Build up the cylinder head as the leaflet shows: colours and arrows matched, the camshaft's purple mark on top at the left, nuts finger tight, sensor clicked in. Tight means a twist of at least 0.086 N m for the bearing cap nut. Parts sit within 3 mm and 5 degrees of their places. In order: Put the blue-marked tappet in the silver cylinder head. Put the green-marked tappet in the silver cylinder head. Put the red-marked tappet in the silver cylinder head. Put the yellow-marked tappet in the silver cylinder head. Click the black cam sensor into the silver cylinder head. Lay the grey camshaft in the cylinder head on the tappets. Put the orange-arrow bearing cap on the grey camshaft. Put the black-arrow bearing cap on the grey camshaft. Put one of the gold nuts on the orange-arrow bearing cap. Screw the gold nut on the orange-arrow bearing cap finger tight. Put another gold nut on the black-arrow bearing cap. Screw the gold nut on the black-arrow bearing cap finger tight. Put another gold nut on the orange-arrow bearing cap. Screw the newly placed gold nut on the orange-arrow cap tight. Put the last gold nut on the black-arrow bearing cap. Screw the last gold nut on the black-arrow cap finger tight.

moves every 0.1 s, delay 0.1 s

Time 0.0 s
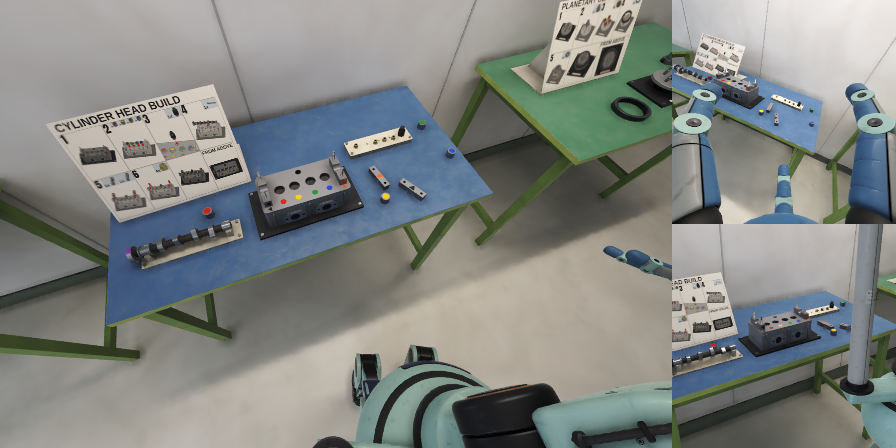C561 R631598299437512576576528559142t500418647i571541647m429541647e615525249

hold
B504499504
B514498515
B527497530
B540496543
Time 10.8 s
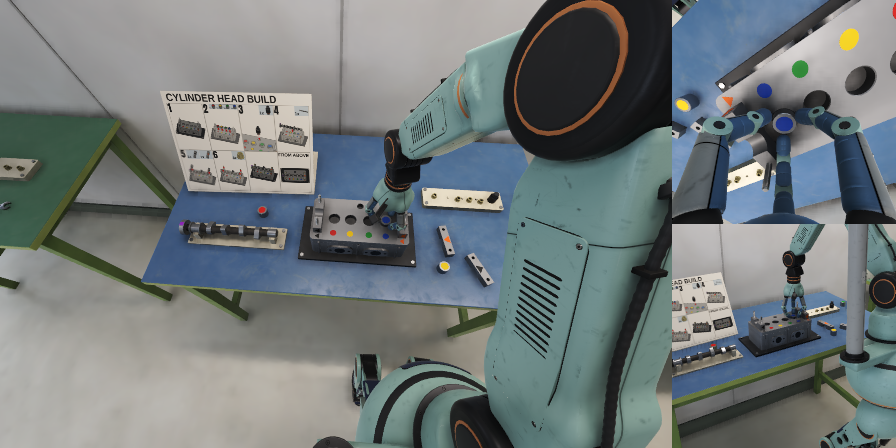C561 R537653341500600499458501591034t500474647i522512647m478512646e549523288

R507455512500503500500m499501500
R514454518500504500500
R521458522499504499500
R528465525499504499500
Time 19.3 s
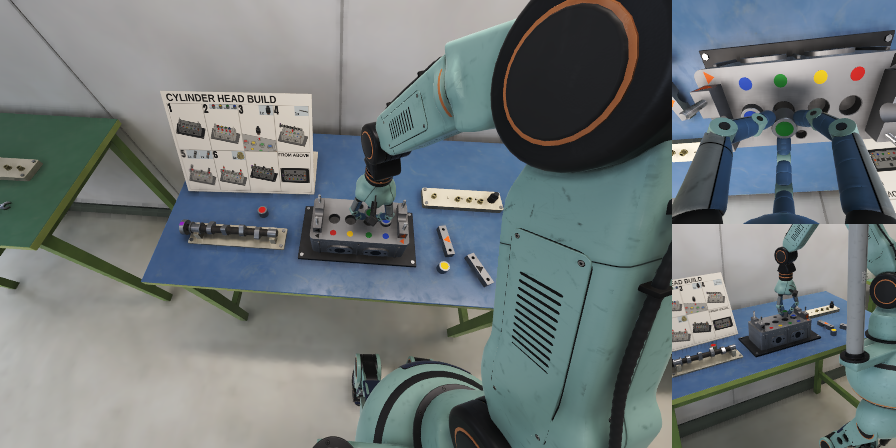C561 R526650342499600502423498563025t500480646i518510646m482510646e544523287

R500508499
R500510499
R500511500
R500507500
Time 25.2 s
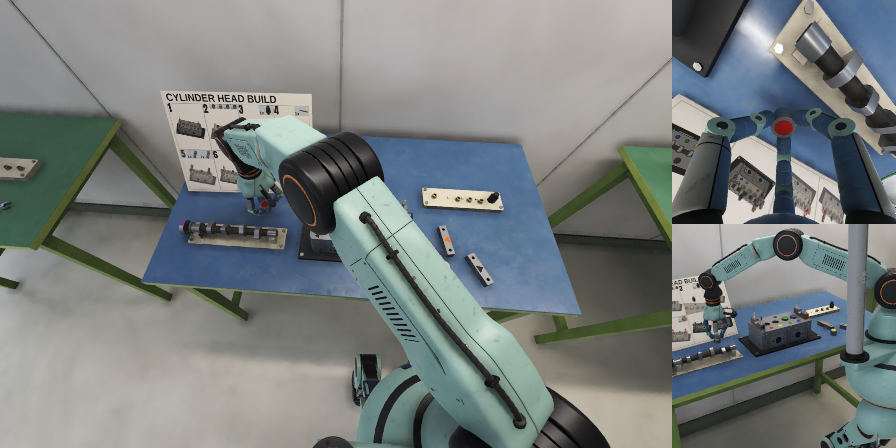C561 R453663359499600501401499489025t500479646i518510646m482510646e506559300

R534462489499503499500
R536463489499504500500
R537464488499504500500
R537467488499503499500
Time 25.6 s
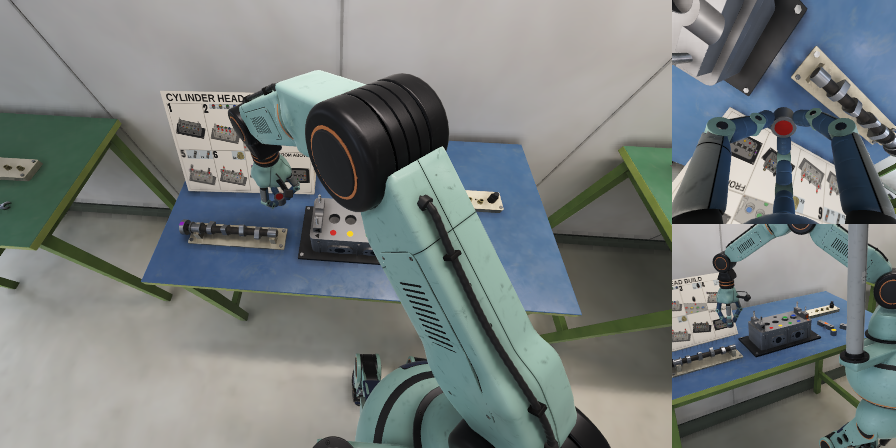C561 R468646354499600500400499495025t500479646i518510646m482510646e517540294

R539469487500503499500
R541472487500503499500
R543479486499503499500
R545490486499504499500
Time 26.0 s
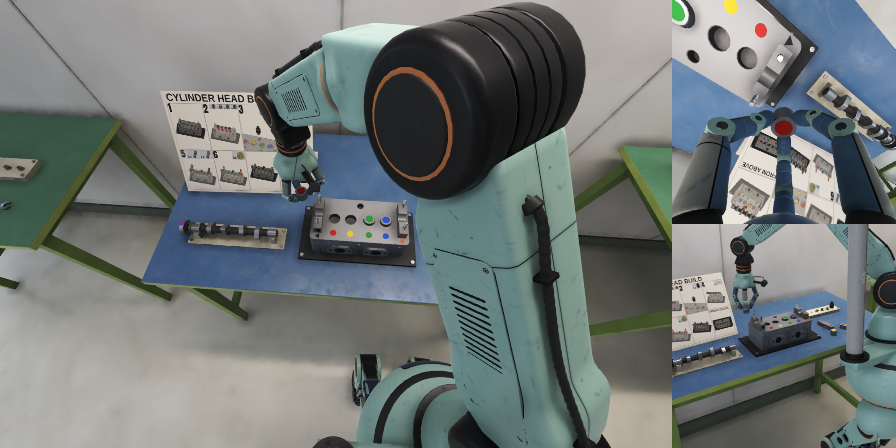C560 R486634349499600501400499499025t500479646i518510646m482510646e530526286

R540508487499504500500
R530528490499503500500
R517538495499503499500
R508536498500503499500
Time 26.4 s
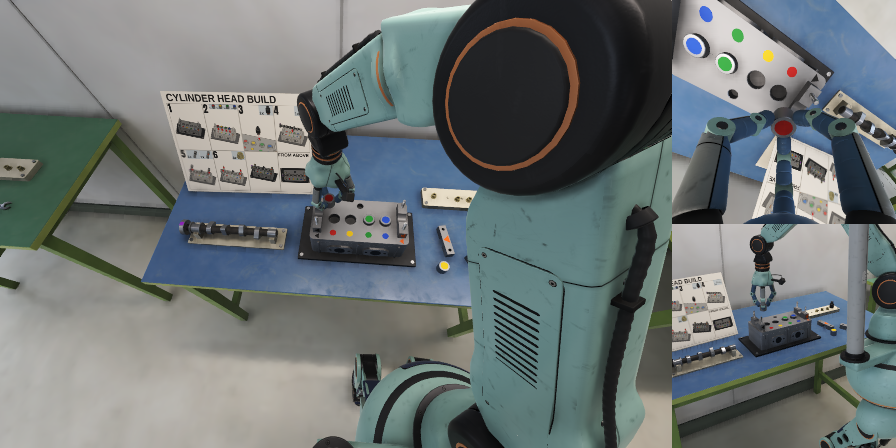C560 R500638344499600500400499504025t500479646i518510646m482510646e534523285

R502524499
R501511499500501500500
hold
hold
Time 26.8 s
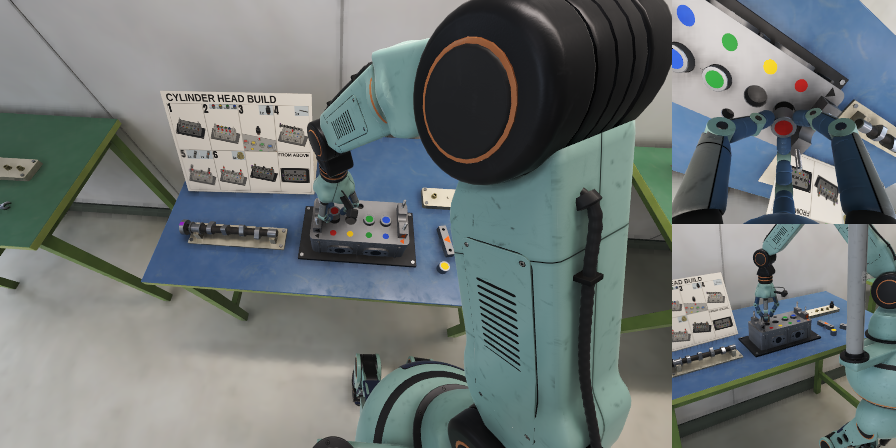C561 R502649343500600500400500507025t500479646i518510646m482510646e533527289

hold
R499504500499500499500
R499508500
R499508501499500500500
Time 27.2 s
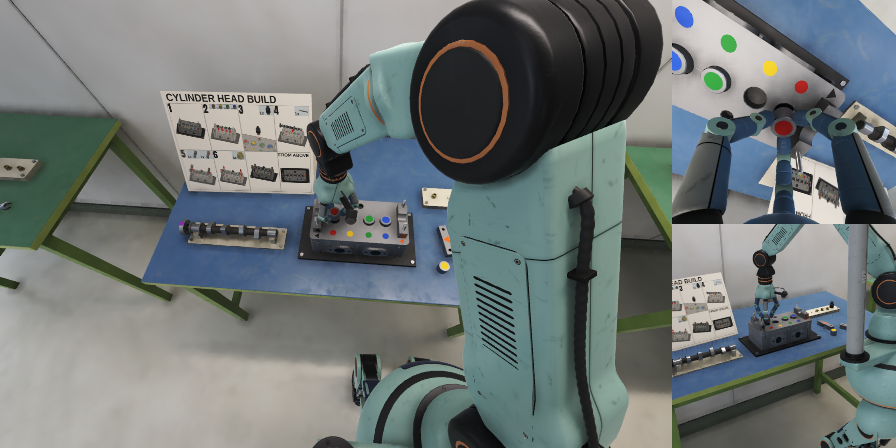C560 R502650343501600499400501507025t500479646i518510646m482510646e533527290

R500507500
R500510500
R500512500
R500508500
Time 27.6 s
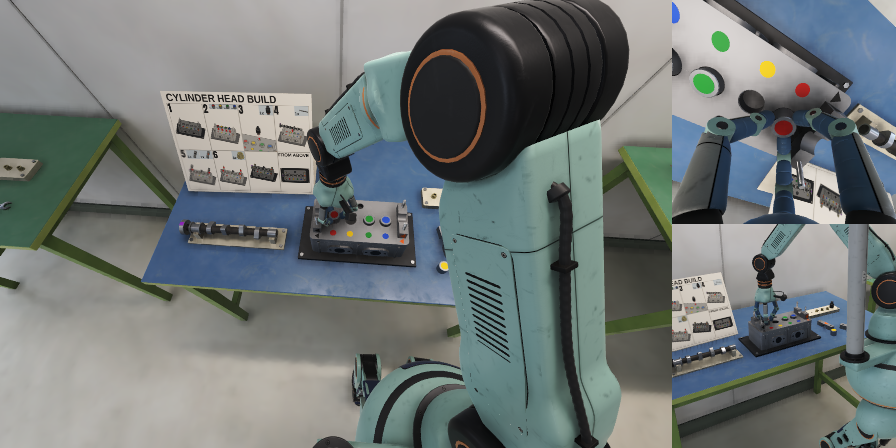C560 R502655343500600498400500507025t500479646i518510646m482510646e532530292

Ri490493495m509494496
hold
hold
R500501500t500504499i495497498m505497498
R500502500t500501500i499500500m501500500
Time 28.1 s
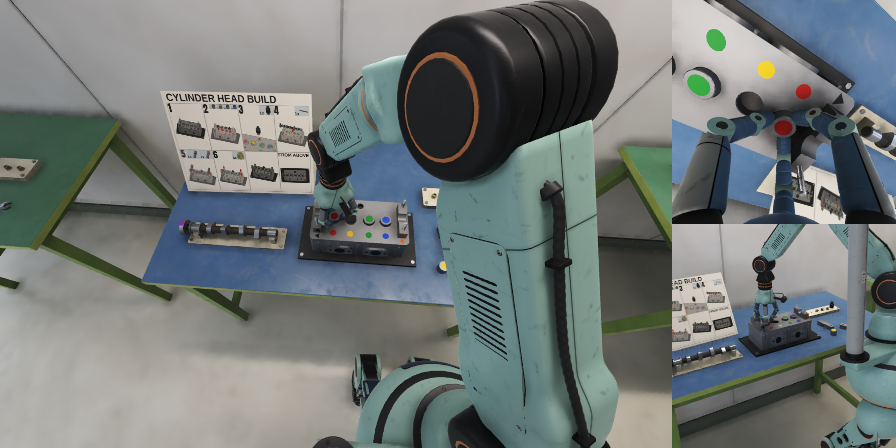C561 R502656343500600499400500507025t500479646i518509646m482510646e532531292

R500501500t500498500i502501500m498501500
R500499499t500496499i504502500m496502500
R500491495500503500500t500494500i506504500m494504501
R501482488500507500500m494504500
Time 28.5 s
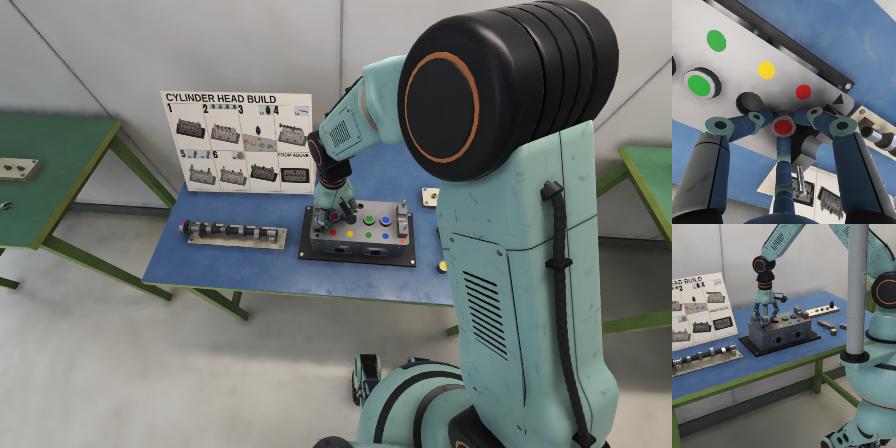C561 R502655343500600498400500508032t500475646i521511647m479511646e532529291

R508482474500512499500m497502500
R517489462500517499500
R525495459500519500500
R532499461500519500500
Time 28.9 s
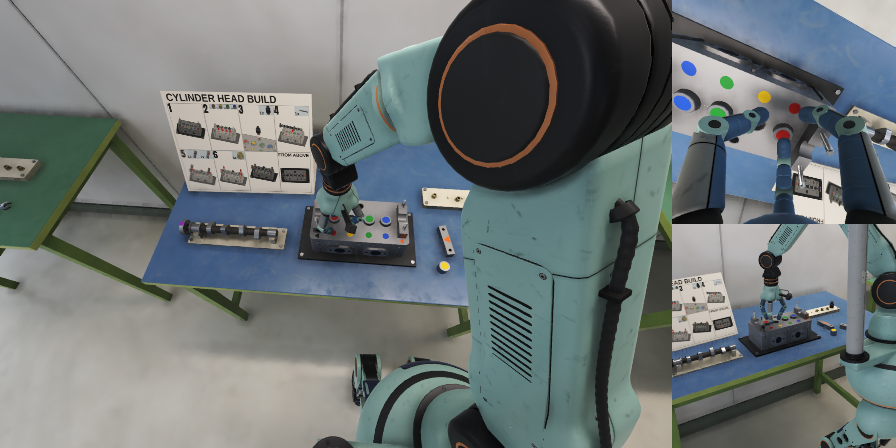C561 R505649333501600499403501524041t500472646i525514647m476514646e535522284

R536502466500518499500
R539504469500519499500
R542505473500519500500
R544506477500519500500
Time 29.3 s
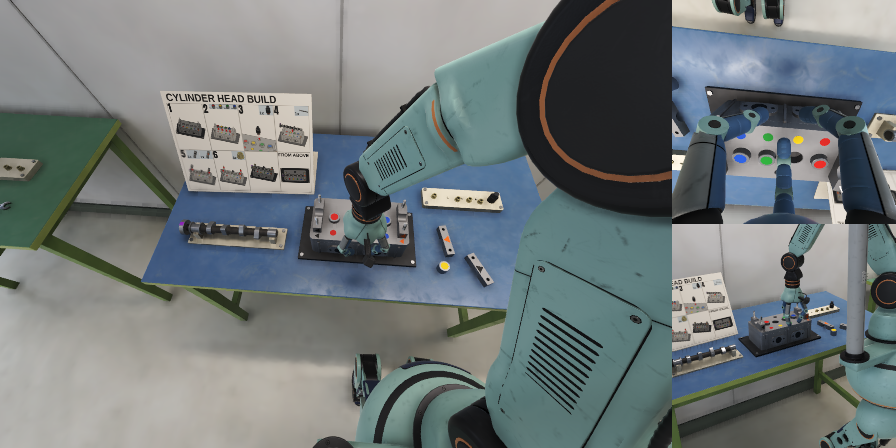C561 R521650317500600500414500551041t500471646i525514647m476514646e543515275

R546508481499519499500
R547510486499519499500
R547510490500519499500
R548511494500519499500
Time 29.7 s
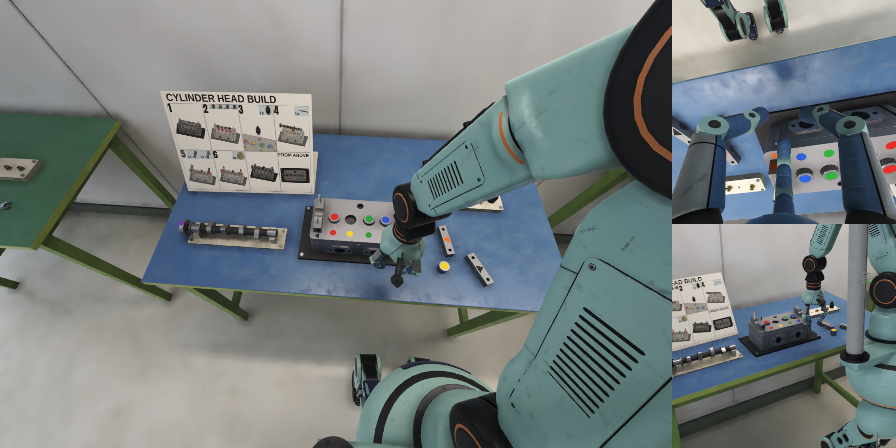C560 R541654309500600499432500573041t500471646i525514647m476514646e551513273

R548512499500518499500
R548514503500518499500
R547515509500519499500
R545516514500519499500
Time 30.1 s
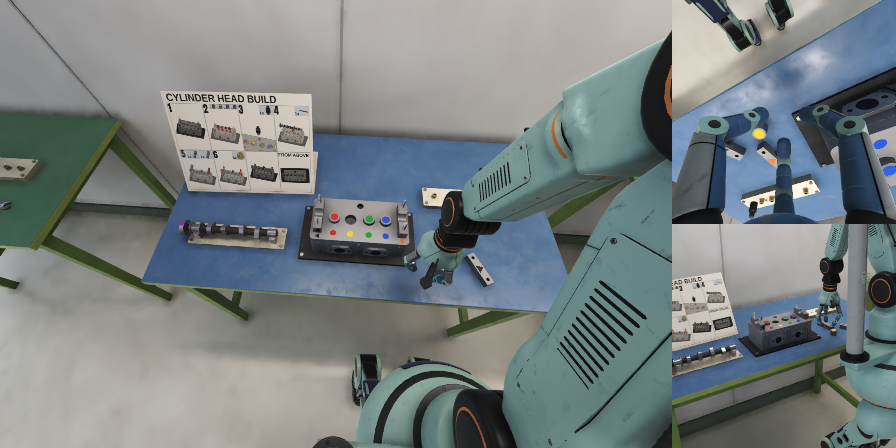C561 R562659308499600499456500590041t500471646i525514647m476514646e560515277

R535517518501519499500
R525517519501517499500
R513510513500510499500
R505503505500504499500
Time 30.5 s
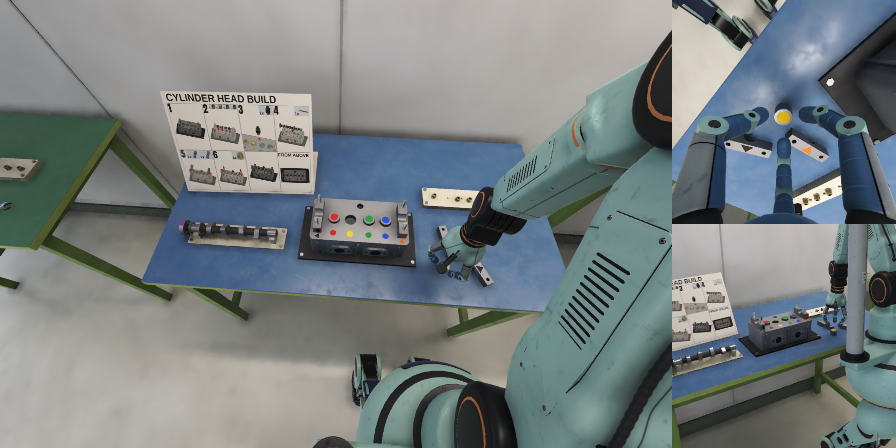C561 R578667315499600500484500599041t500471646i525514647m476514646e570523287

hold
hold
R500511500
R501522499
